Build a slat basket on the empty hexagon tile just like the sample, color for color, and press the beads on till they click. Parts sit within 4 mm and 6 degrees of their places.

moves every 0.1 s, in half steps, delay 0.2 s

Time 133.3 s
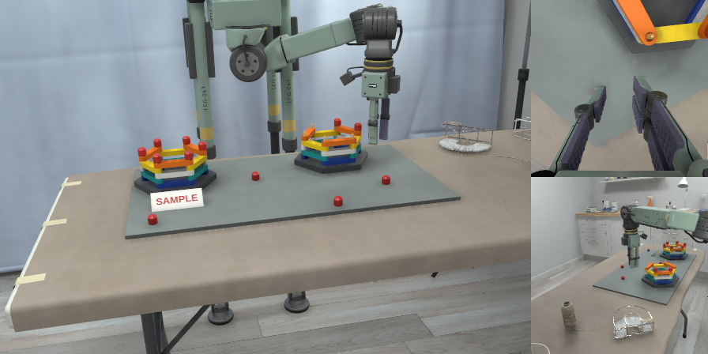C521 R564594544499600501541499591033e572540632

R510534469
R504518484
R503508495
R502504496
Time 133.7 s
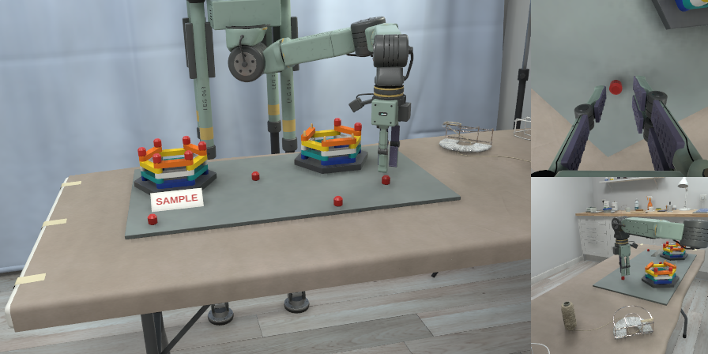C521 R567604535500600500541500591033e571545625

hold
hold
hold
R500508500
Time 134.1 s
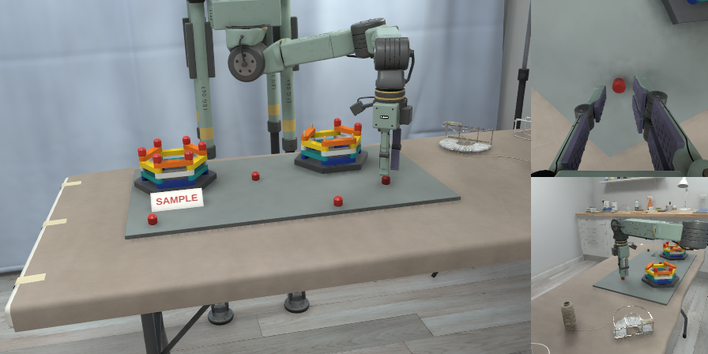C521 R567605534500600500541500591033e571545625

R498518499
R498528499
R500528500500500500467
R500520500
R500510500
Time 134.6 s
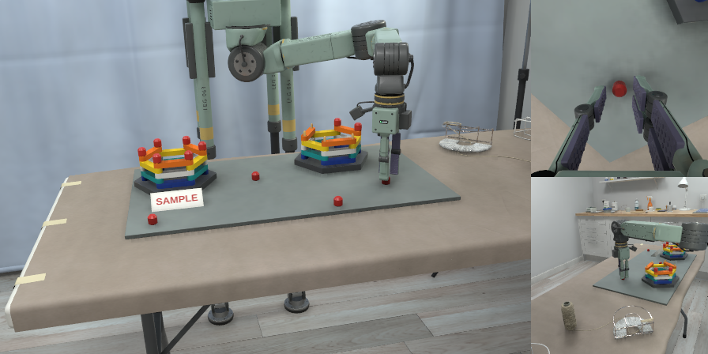C521 R567609534500600500541500591033e571547625

R500506500
hold
hold
hold
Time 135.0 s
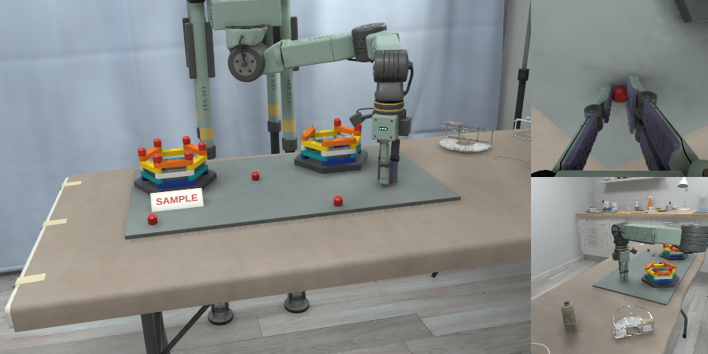C521 R567611534500600500541500591017e571548625

hold
R499484502
R496464507
R488440523
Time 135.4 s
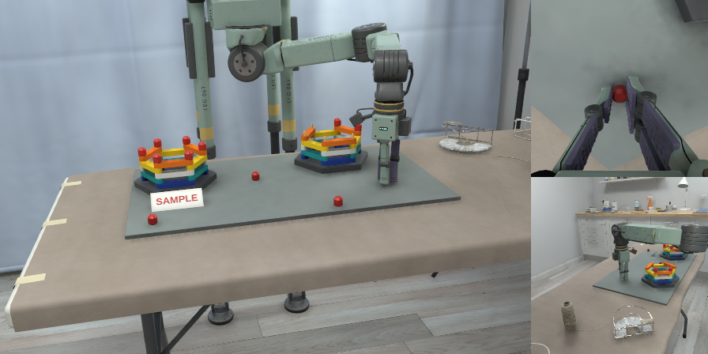C521 R567611534500600500541500591016e571548625

R479426539
R472422553
R466426559
R462438568
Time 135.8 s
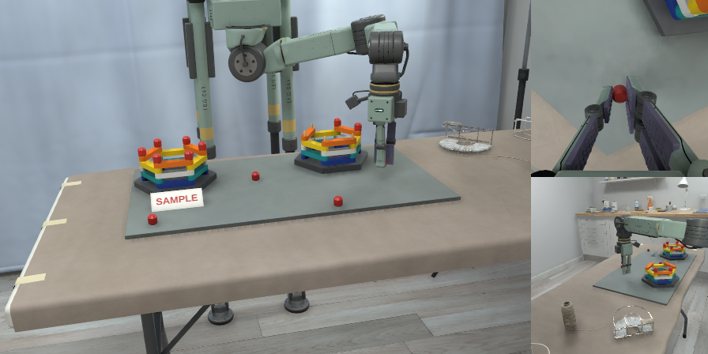C521 R564597540501600499541501591016e572540632

R461456570
R462480566
R466498559
R478504541
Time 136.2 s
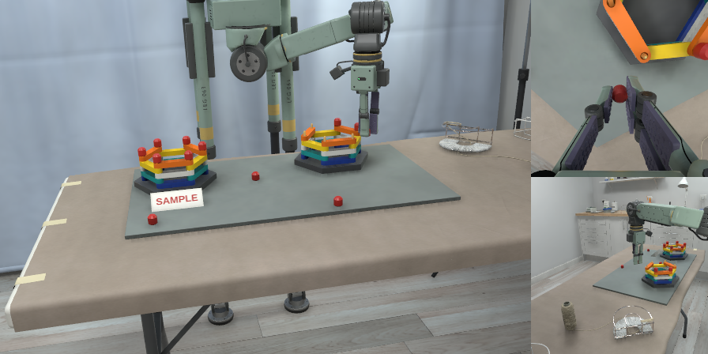C521 R556586555501600499541501591016e572534645

R488504523
hold
R498502504
hold
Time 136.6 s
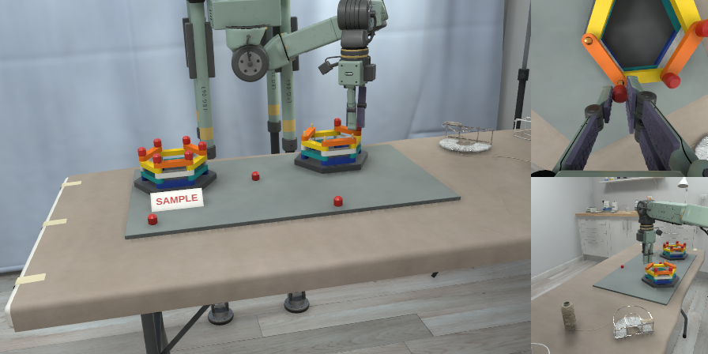C521 R551586562500600500541500591016e573534650

hold
hold
R498508499
R498514499
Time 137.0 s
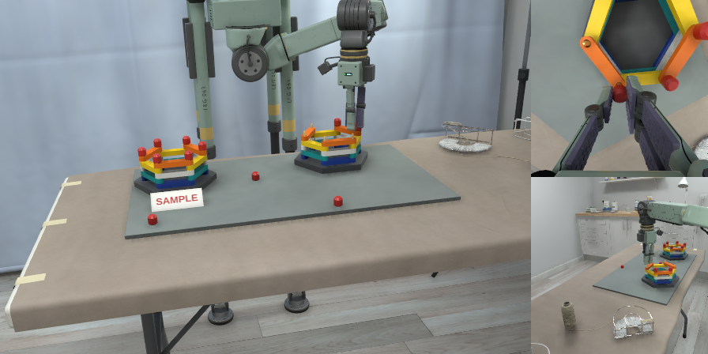C521 R551586563500600500541500591016e573534650

R500518500
R500518500
R500516500
R500512500500500500511
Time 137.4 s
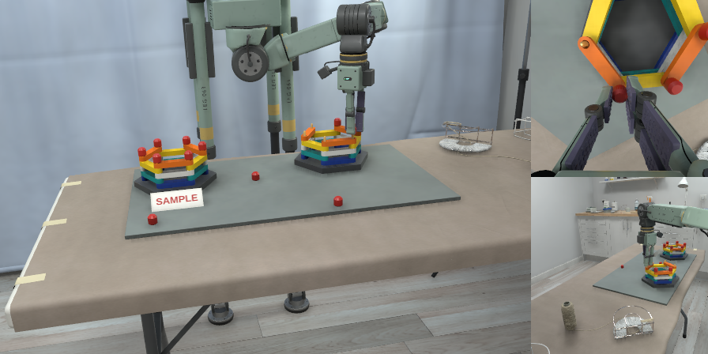C521 R551590562500600500541500591016e573535650

hold
hold
hold
hold
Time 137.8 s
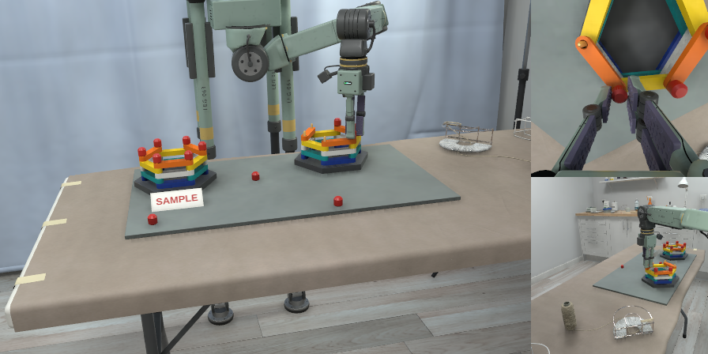C521 R551591562500600500541500591027e573536650

hold
R500484500
R501470503
R503472506
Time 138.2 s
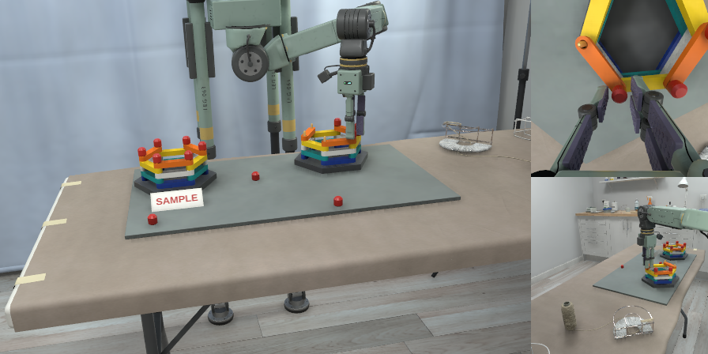C521 R551590562500600500541500591028e573535650

R506484514
R509494521
R511500522
R507510513
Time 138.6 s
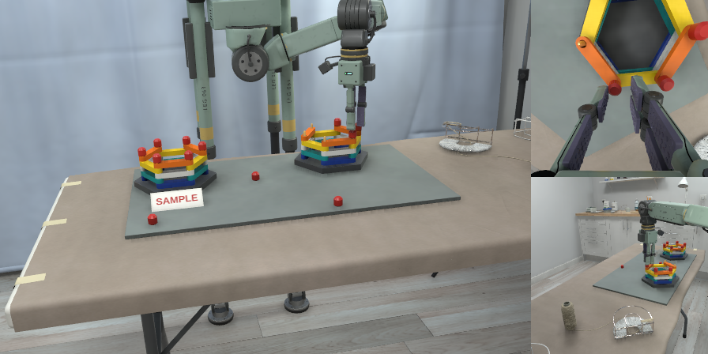C521 R552586565500600500541500591028e573534653

R502520505
R500522500
R500522500
R500522500
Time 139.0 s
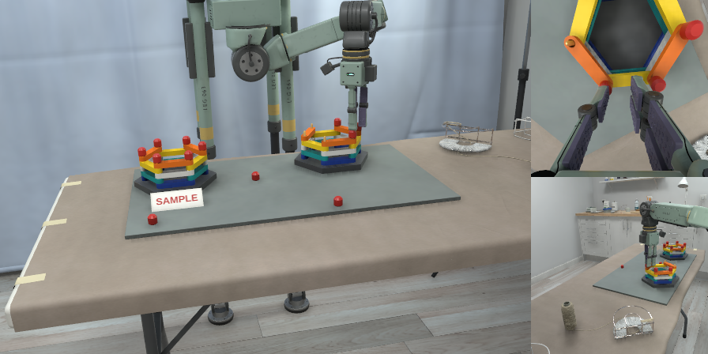C521 R553587567500600499541501591027e573535655

hold
hold
R499502502
R498488495504500500506
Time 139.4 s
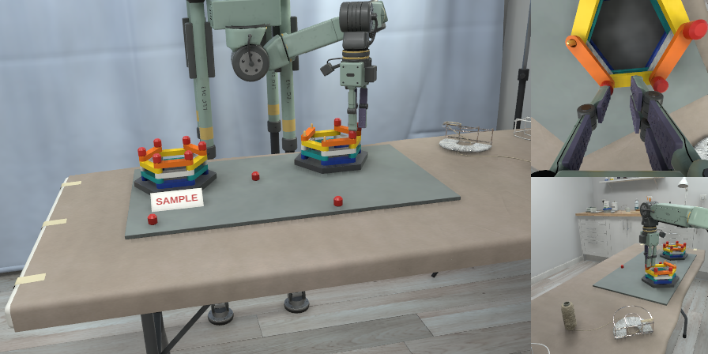C521 R553588566500600498541502591027e573536655

R490478468
R484476441
R477490415
R474504400
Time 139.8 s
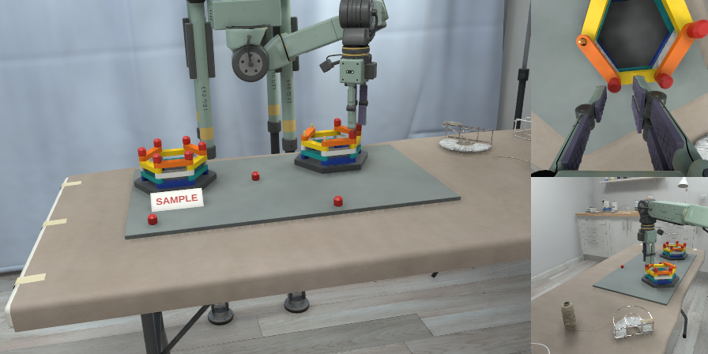C521 R551584560500600500541501591034e572533648

R472522395
R473538397
R473546402
R473550402
